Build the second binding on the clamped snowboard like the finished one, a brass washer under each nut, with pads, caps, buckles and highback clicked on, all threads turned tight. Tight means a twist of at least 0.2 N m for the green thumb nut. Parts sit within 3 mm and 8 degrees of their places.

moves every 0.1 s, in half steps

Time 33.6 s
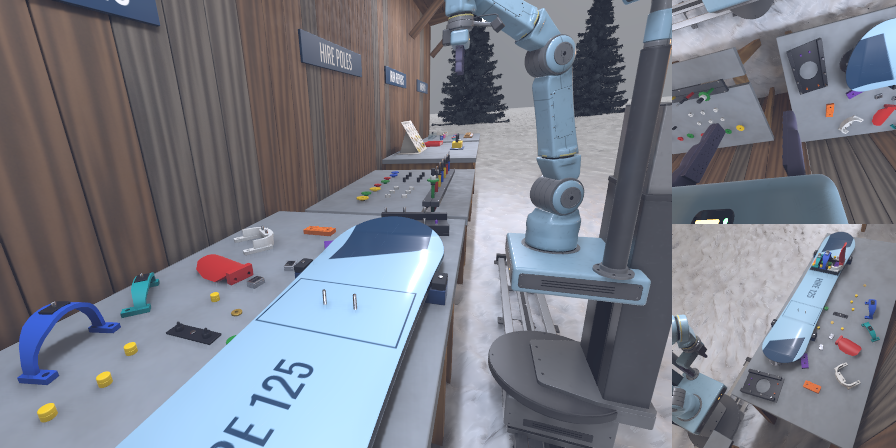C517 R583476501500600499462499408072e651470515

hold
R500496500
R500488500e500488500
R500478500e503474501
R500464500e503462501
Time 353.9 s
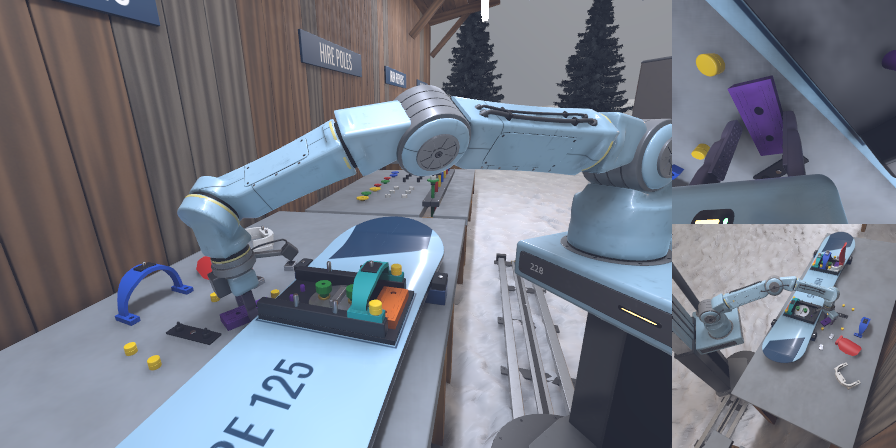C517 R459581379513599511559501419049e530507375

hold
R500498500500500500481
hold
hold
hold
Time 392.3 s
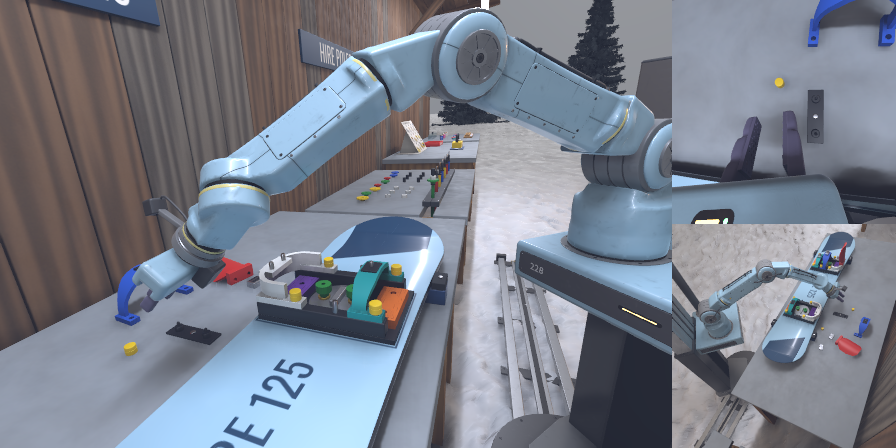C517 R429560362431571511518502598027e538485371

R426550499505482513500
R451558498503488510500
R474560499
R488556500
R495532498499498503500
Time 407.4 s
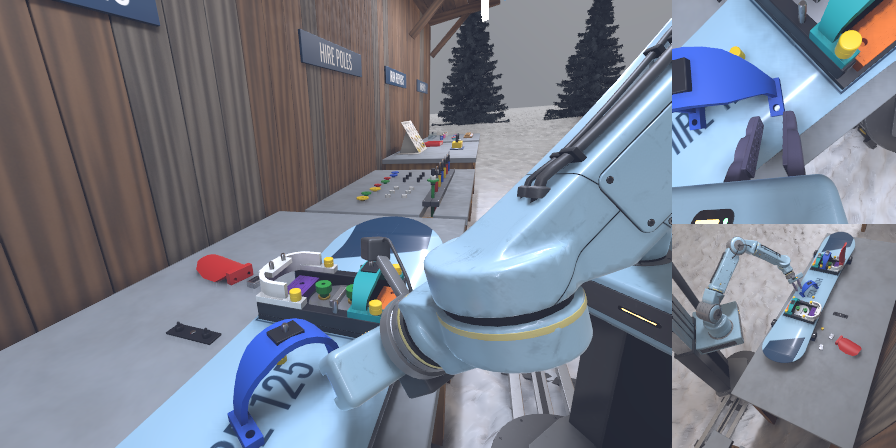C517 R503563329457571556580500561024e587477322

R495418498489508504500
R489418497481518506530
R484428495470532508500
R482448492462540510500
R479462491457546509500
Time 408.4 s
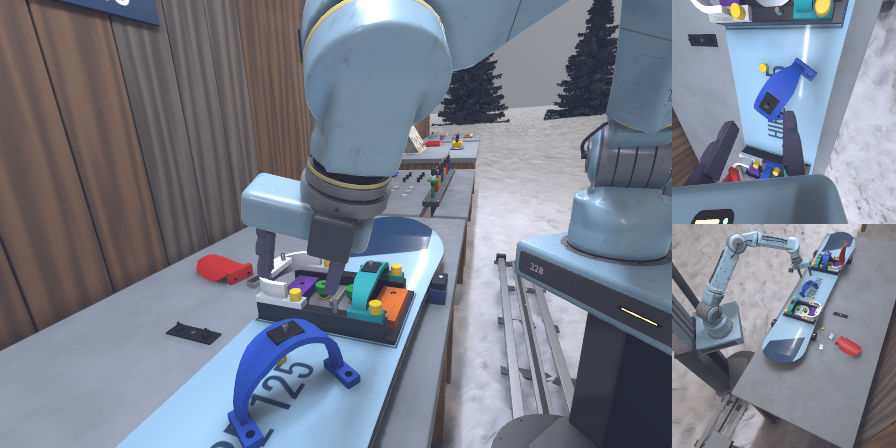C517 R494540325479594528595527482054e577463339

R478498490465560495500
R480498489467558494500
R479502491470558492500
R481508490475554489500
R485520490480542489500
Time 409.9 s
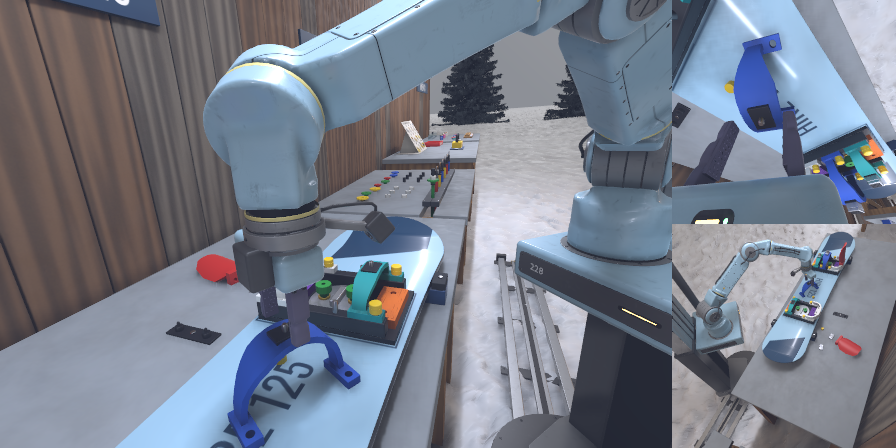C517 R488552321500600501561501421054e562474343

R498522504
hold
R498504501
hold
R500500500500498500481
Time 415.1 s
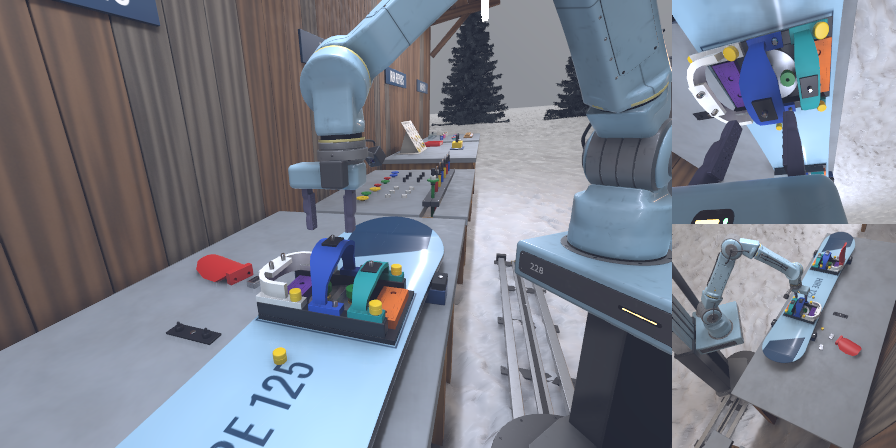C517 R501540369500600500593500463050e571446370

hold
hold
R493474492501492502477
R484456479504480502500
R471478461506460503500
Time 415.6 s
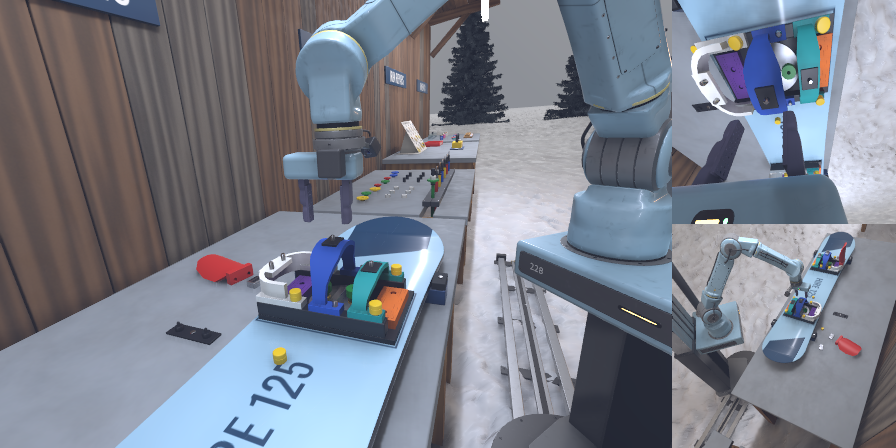C517 R499535367499600501595501470043e572445370

R458516443511444503500
R450540432514434504500
R449548430514432504500
R452554435513436502500
R453564437513438499500
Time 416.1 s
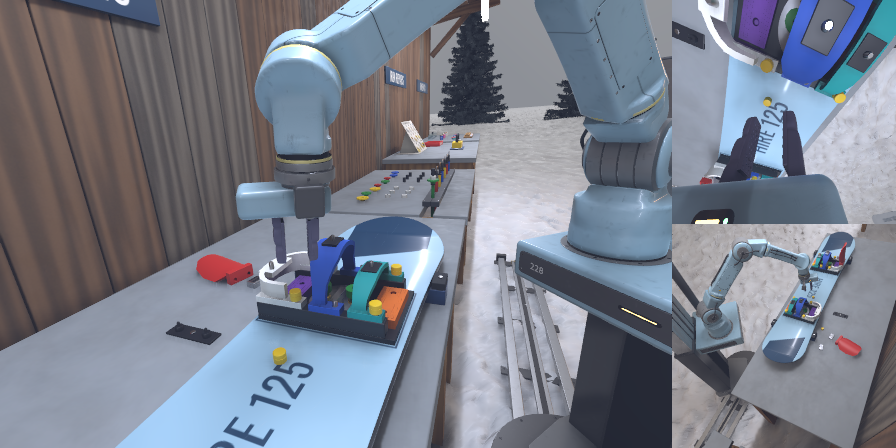C517 R487544350493599511596504527027e562457362

R463570447512450500500e463566463
R475572464507466501500e471558468
R486564483503482501500
R494556494
R499534498500498500500
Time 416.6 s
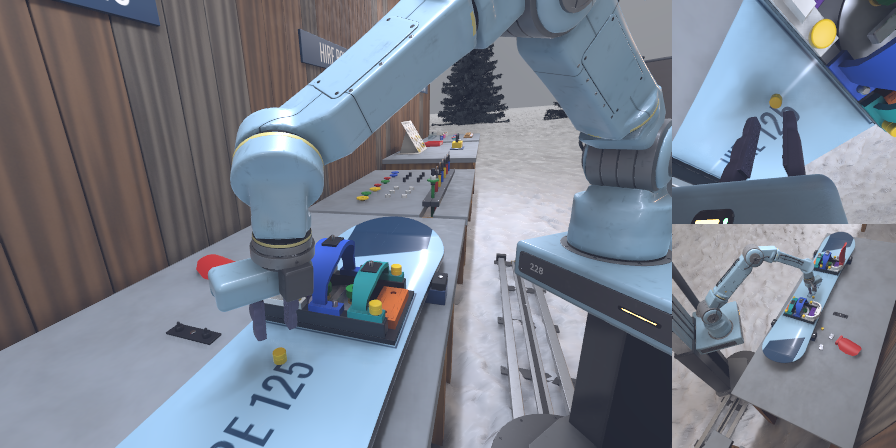C517 R481562342490598515585500553027e554471356

hold
hold
hold
R497518502
R491536505
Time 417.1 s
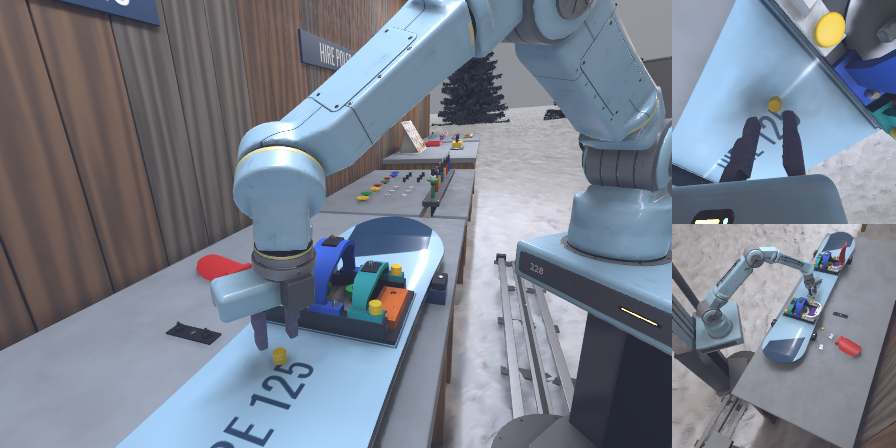C517 R481565342490598515584500554027e553473356

R491538505
R495528503
R497512502
R498504501
hold
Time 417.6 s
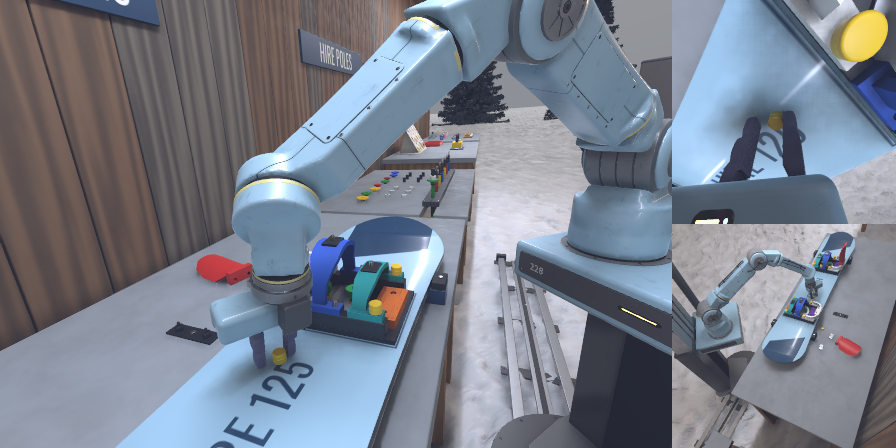C517 R479571343490598515584500554027e550477356

R500500500500502500482
R500500500
R500500500500500500500
hold
hold
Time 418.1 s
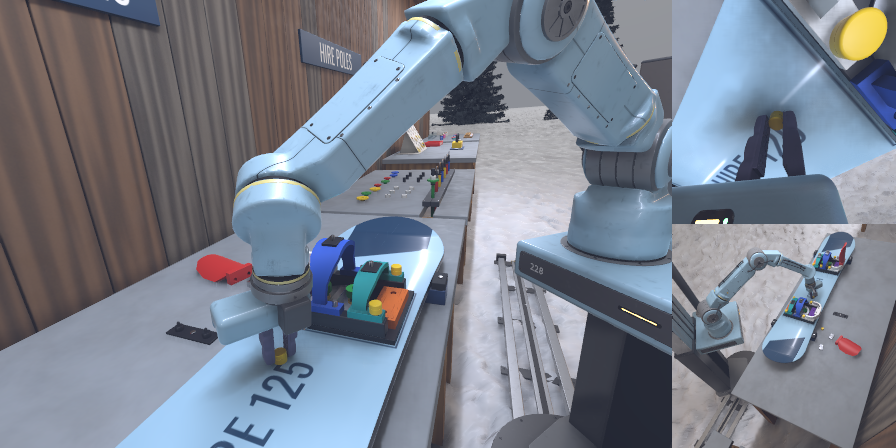C517 R479571342491598515585500553015e550477355

hold
hold
hold
R500474500
R501448502
R508430507500494500500
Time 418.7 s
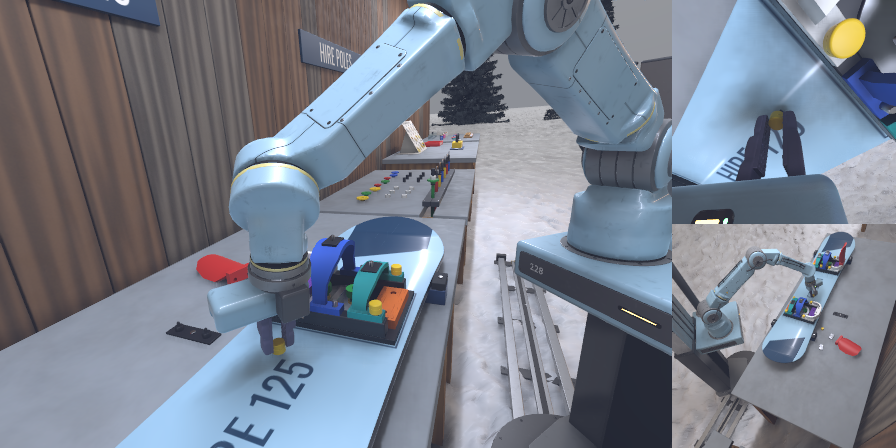C517 R479566343490598515585500553015e552474356

R520428514500488500500
R538428527500480500500
R554434538500472500500e554418534
R562442545500466500500
R562454545502466499500
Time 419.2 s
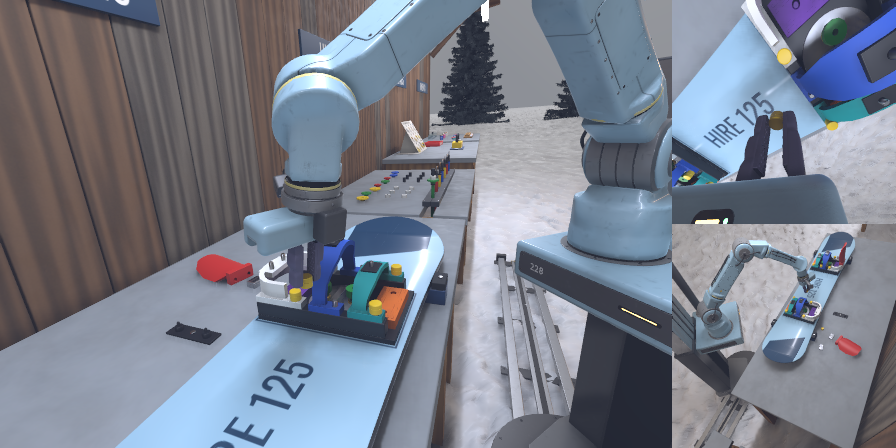C517 R490548351487598512572501570015e564454365

R548494535502474499500
R530532520500484500500
R512552509500492500500
R503546505
R500528500
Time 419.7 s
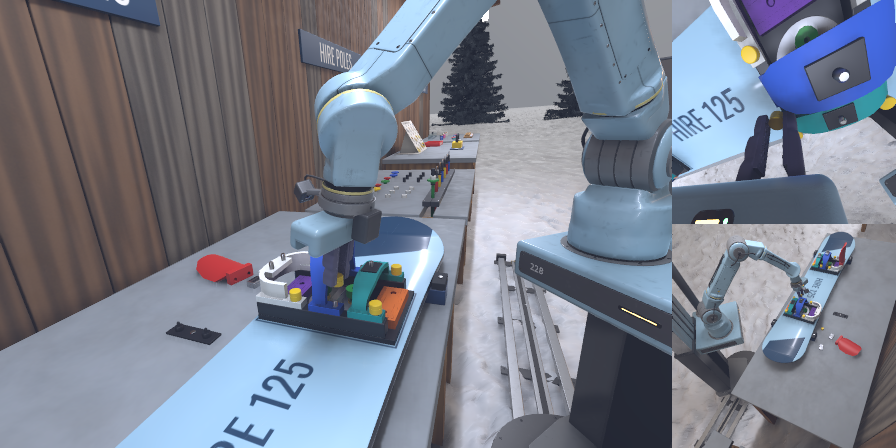C517 R497554356486598511561500579015e566451369

hold
hold
hold
R497508502502500499500
R496514505
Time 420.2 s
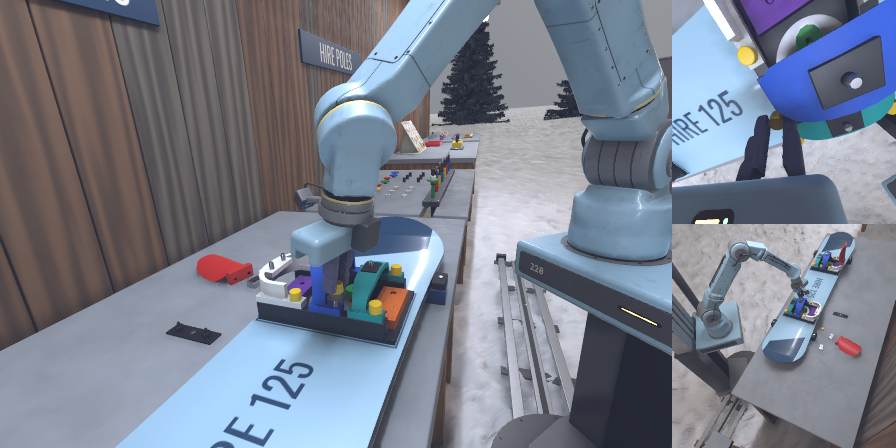C517 R497556356486598511561500579015e565452368

R494516506501500497500
R494514506501500497500
R496514505
R498512501
R500514500
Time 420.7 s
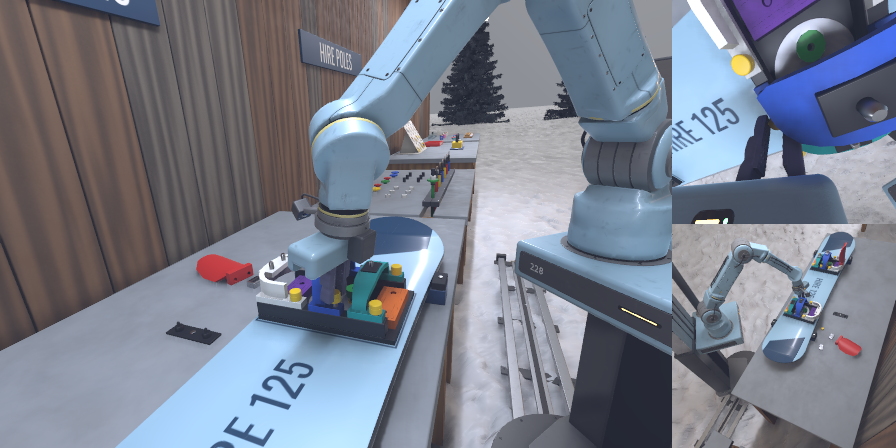C517 R496559357487599512561498579015e562454368

R500514500
R498510501
hold
hold
R500510500
R498516501
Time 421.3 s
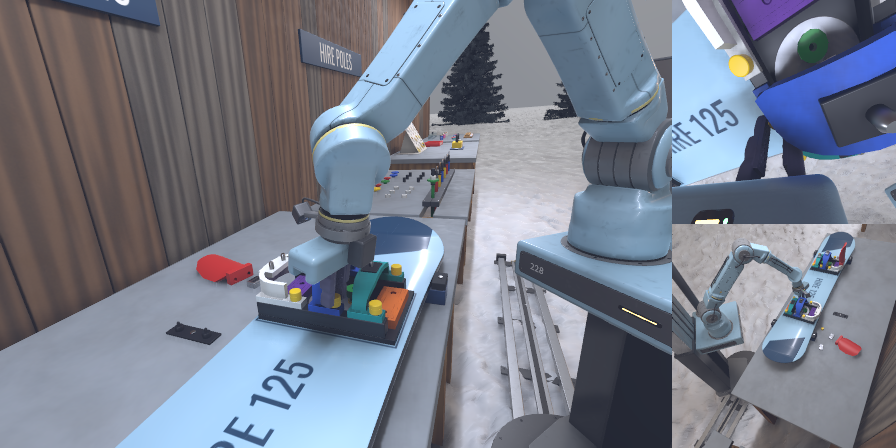C517 R496561357487598511561499579015e561455368

R498520501
R498524501
hold
hold
R498516501
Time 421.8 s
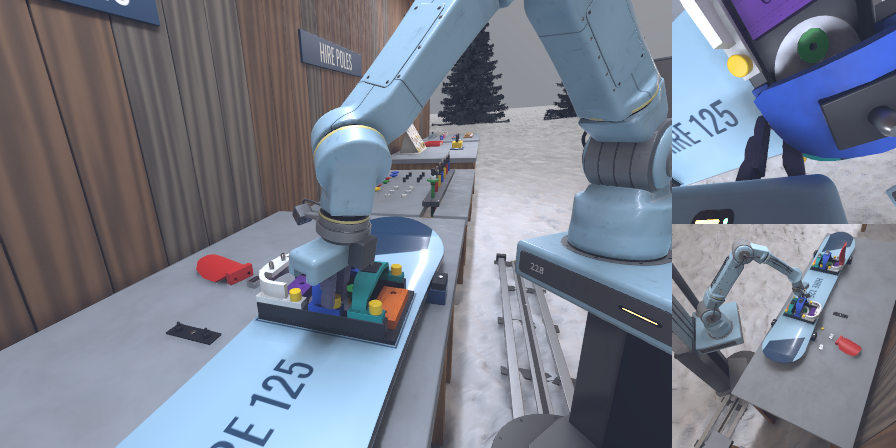C517 R496561357487598511561499579015e561455368

R498506501
R498500501
R498494501
hold
hold
R498494501500500500510
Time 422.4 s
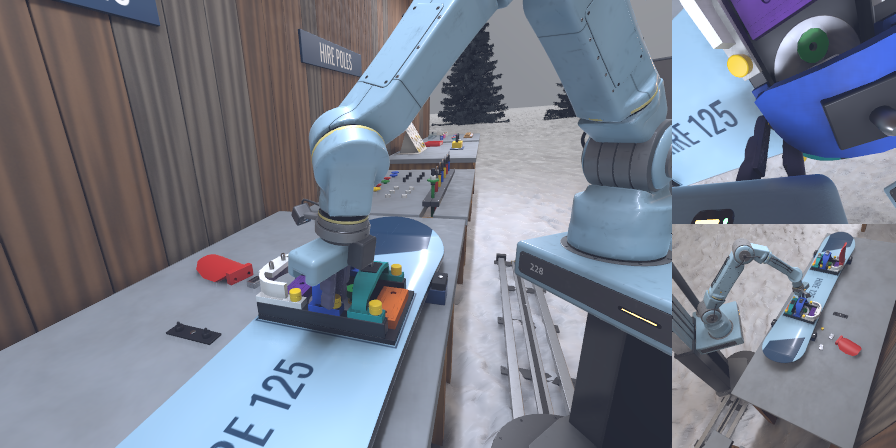C517 R496561357488599512561498579015e561455368

R498494501500500500507
hold
hold
R501498497
R503490498
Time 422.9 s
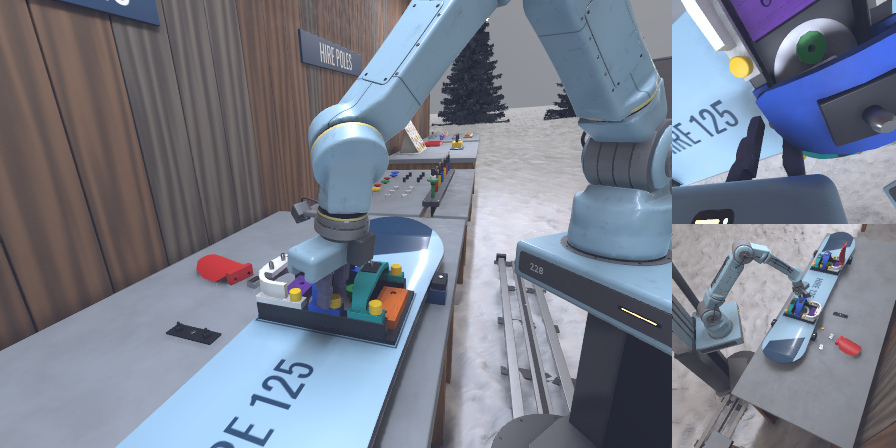C517 R496560358488599512561498579022e561455368

R506482499e513490495
R510478497
R510478494
R506486494
hold
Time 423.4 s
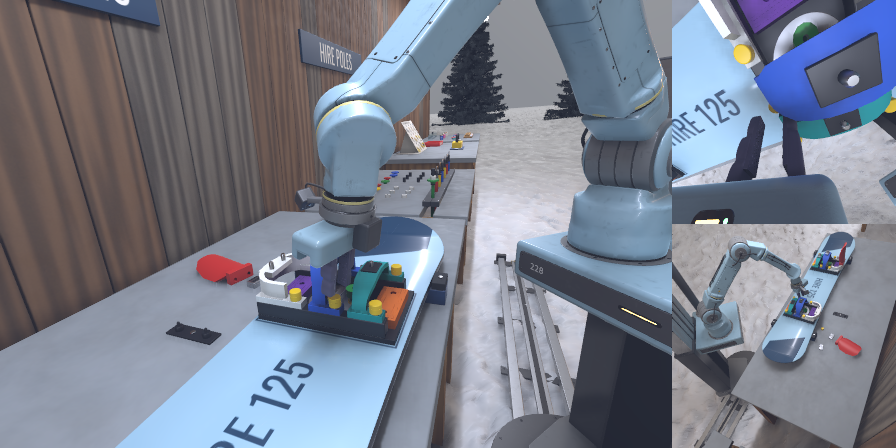C517 R498555356488599512561498579022e565452367

hold
hold
R501470502
R499442503
R494424510497502499500
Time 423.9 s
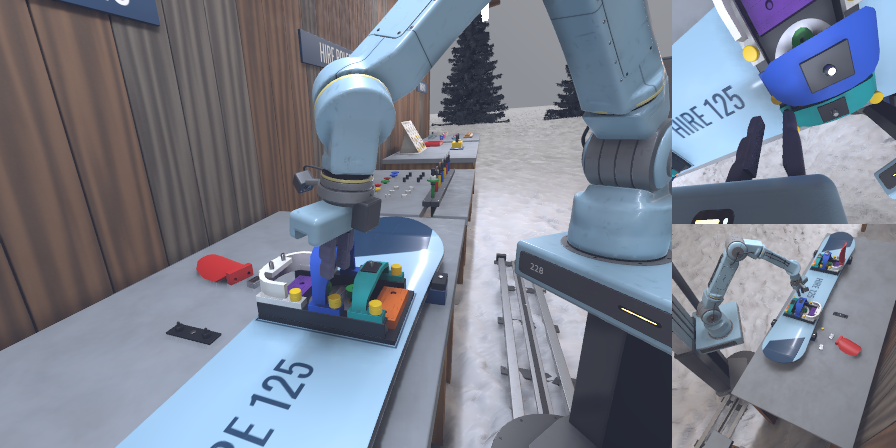C517 R498547357488599511561499579022e567449369

R486424520495506498504
R472436539487514494500
R459460558482520489500
R446492575479524487500
R444516580476526486500
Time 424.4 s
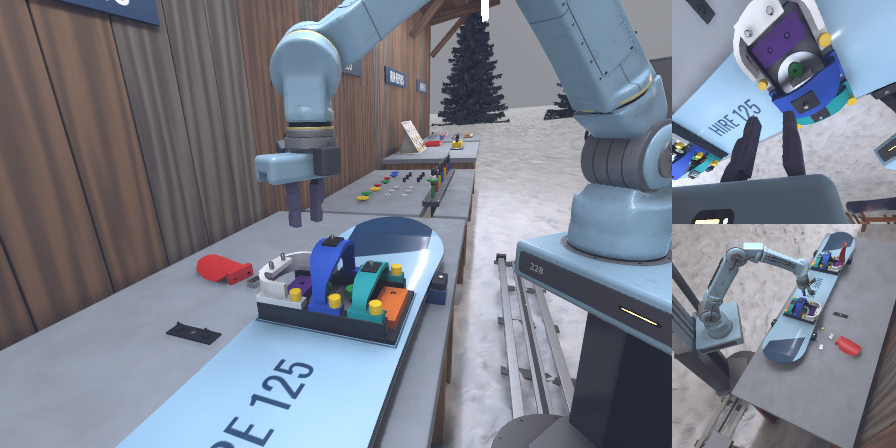C517 R488536371496600498573504568026e564447382

R443530583476526486500e436544557
R443534583478526485500
R445536577478524482500
R447540576478524482500
R452552569482522485500
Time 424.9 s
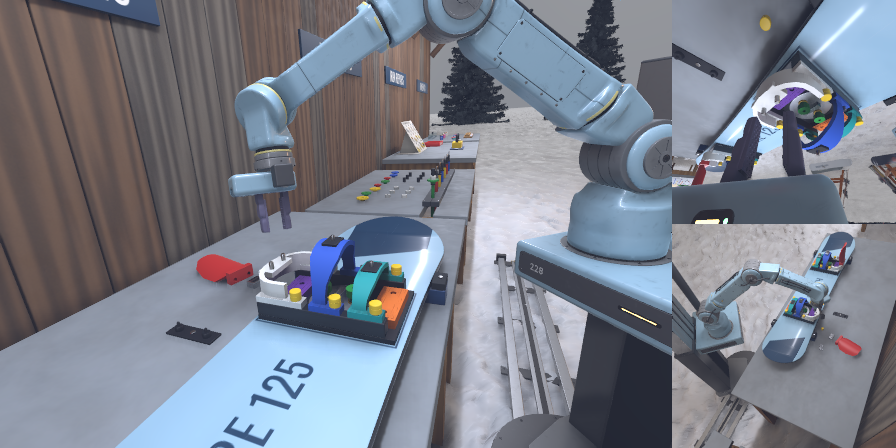C517 R473546392509597477588503548026e546463399

R461562557486518487500
R470568540490514490500
R481568527493508492500
R488570516496504498500
R493570508499502498500
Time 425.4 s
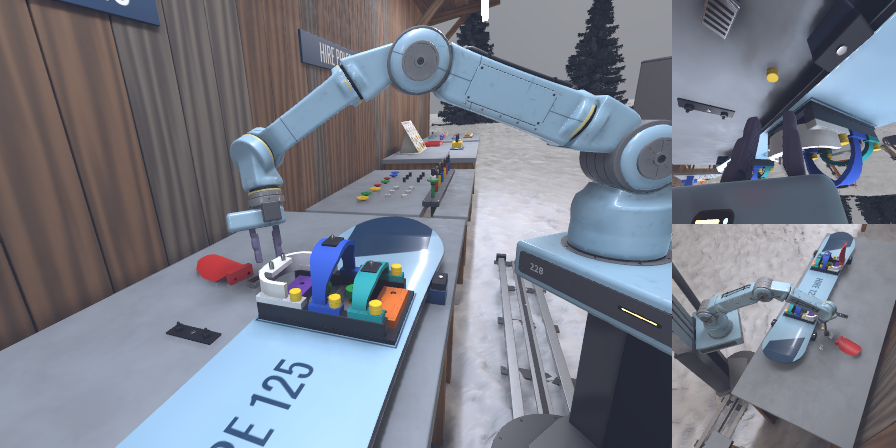C517 R467565401513594469592500540026e535481408

R498564504500502500500
R500554500e487528494
R502532499e490518494
hold
R499500503500500500500
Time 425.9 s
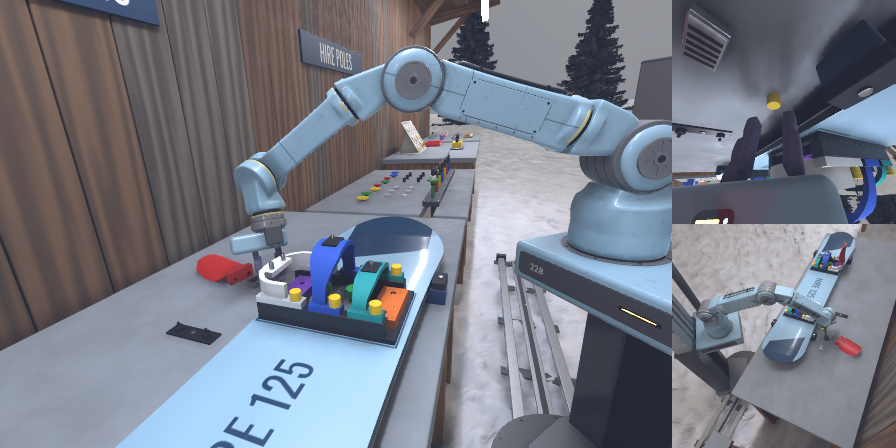C517 R467574401513594469592500539026e532487408

hold
hold
R501516493
R500532488
R499534489
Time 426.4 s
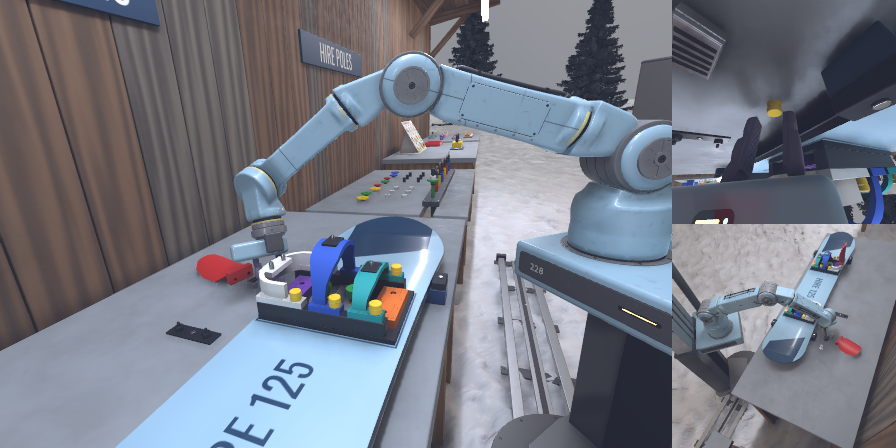C517 R467579400514594469592500539026e531489408

R498524492
hold
R501504497
hold
R500500500500500500482
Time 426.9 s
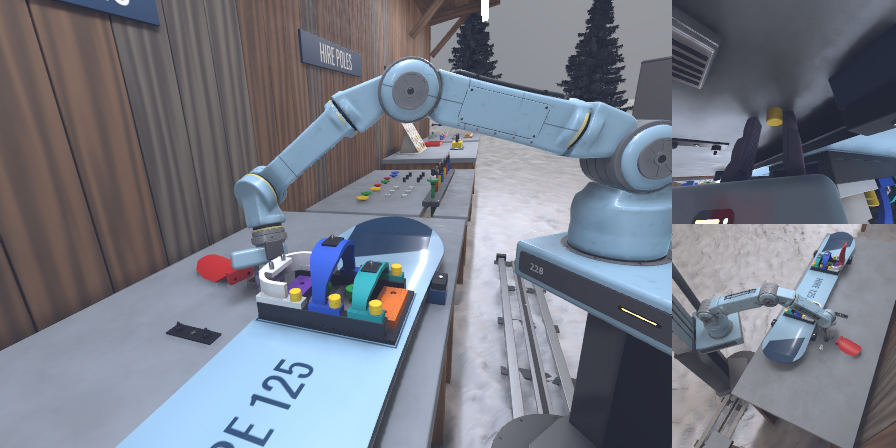C517 R467581399513594469592500539026e530491408

hold
hold
hold
hold
hold
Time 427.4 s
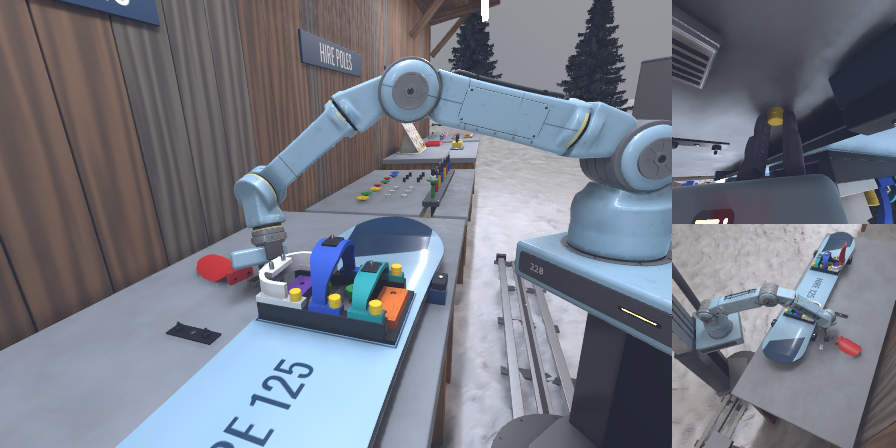C517 R466581399513594469592500539015e530491408

hold
hold
R500472500
R500442500
R502422499500504500500
R505418497502508499500
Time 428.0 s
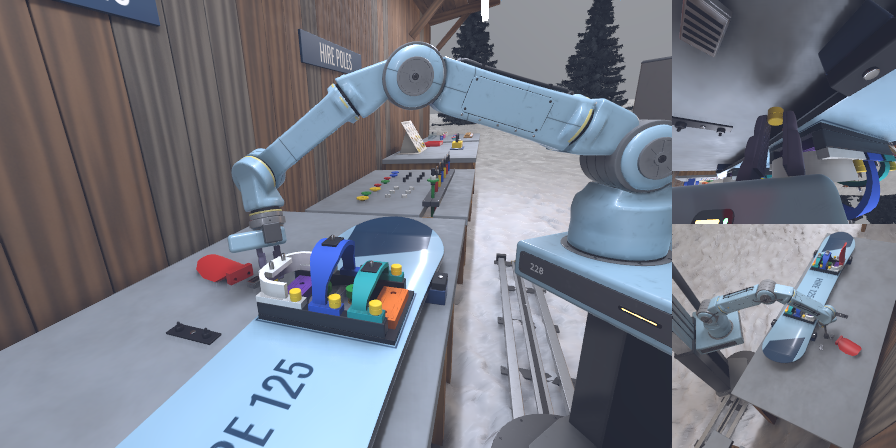C517 R467570399513594469593500538015e533485407

R517420493506520499500
R528422489510536497500e541422463
R535436485513550495500
R540448482514560497500
R544462480515562498500
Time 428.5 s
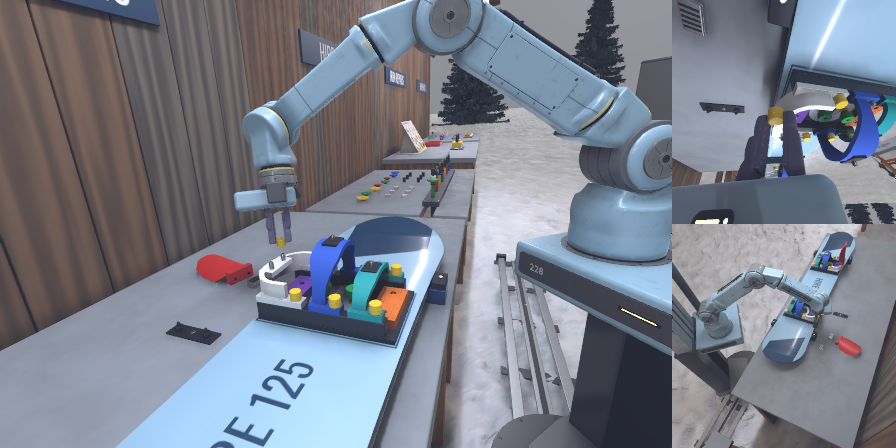C517 R474552395505597474600496502015e544465398

R544470480513564499500
R544476480511566499500
R545476481508564502500
R545478481506564503500e555460443
R544478480505566504500
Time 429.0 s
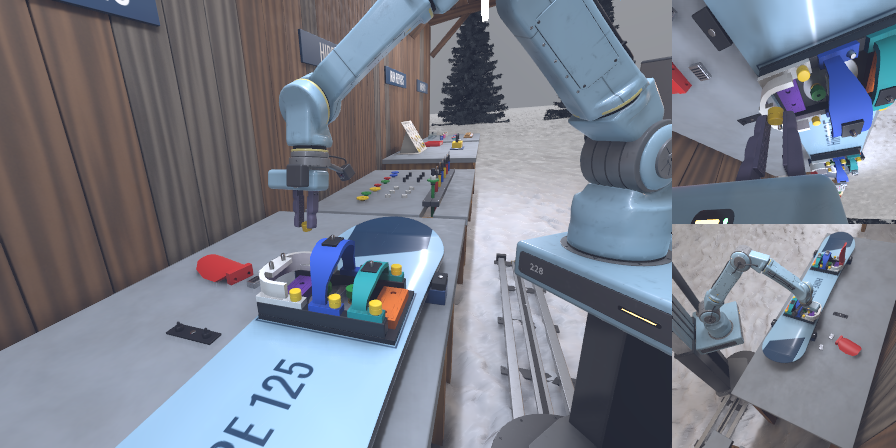C517 R486544390491598485583499444015e559451384

R544478480503564505500
R543478482501564506500
R542478481499564507500
R544480480499566510500
R544484480497564511500e559484446
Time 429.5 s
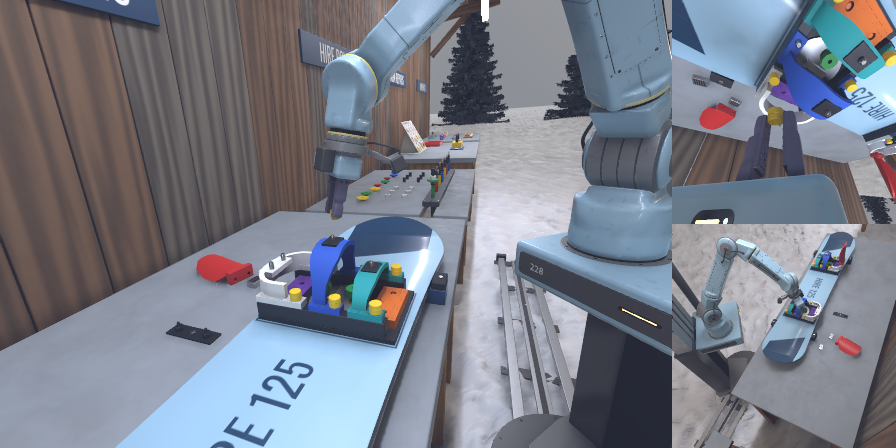C517 R497538385477597496536504407015e575443371

R544492480495564512500
R538512483495556512500
R530530488494546510500
R520552491497530506500
R511564496499514503500
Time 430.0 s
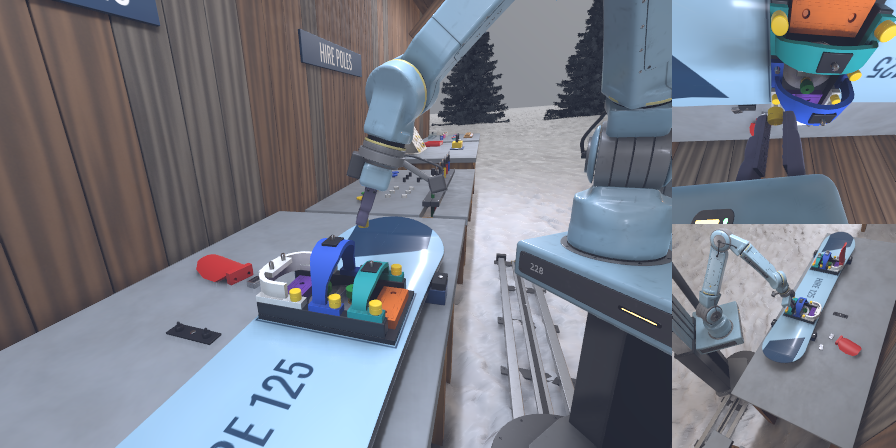C517 R507543381467594505490501401015e584443360

R504564500500506500500
R501552502
R500532500
hold
hold
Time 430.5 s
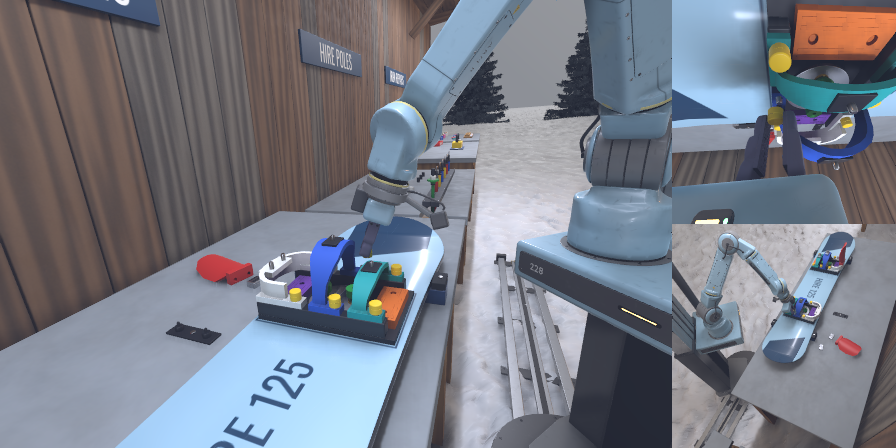C517 R507555381468594505487501401015e577446361

hold
R495506498
R492510498499500503500
R490514499
R493512499
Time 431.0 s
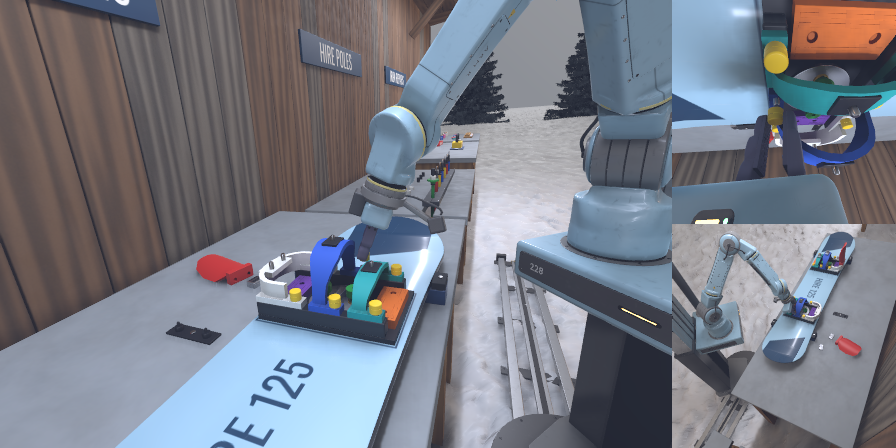C517 R506556380466594505487501401015e575447361

R495512498501500502500
R499512498e494506497
R500514500e492506498
R500514500
R502512499
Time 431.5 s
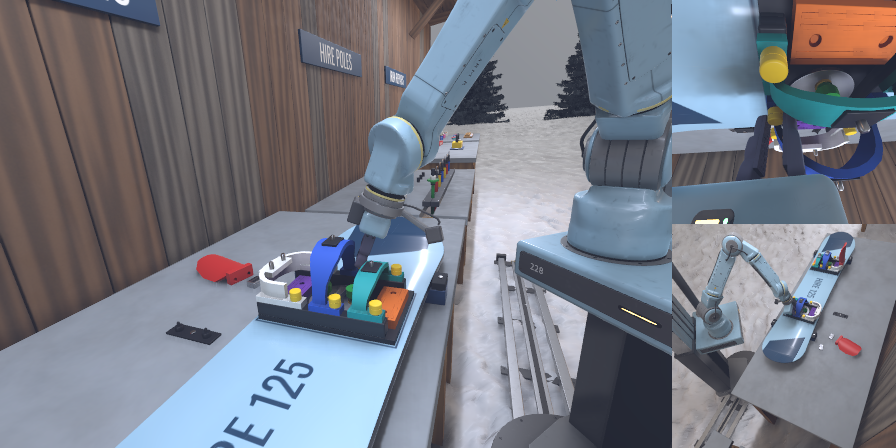C517 R505560380465594505487501401015e573449362

hold
hold
hold
R499508498
R497514499
R497518499
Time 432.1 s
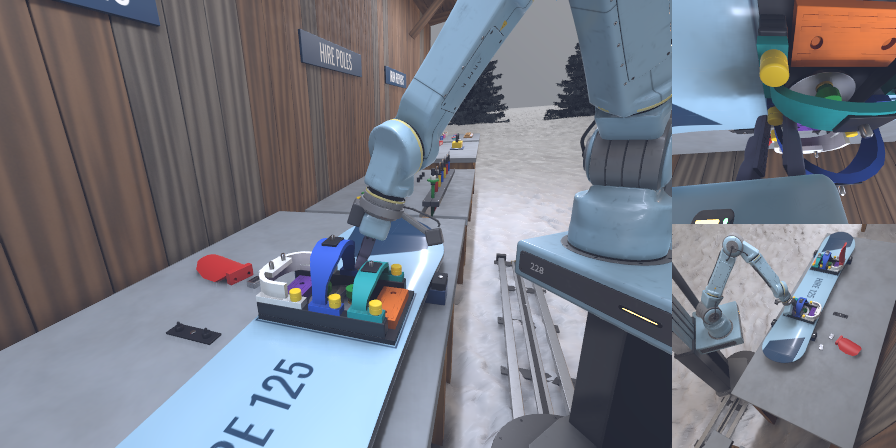C517 R505560380465594505487501401015e572449362

R497522499
hold
hold
R497514499
R499506498
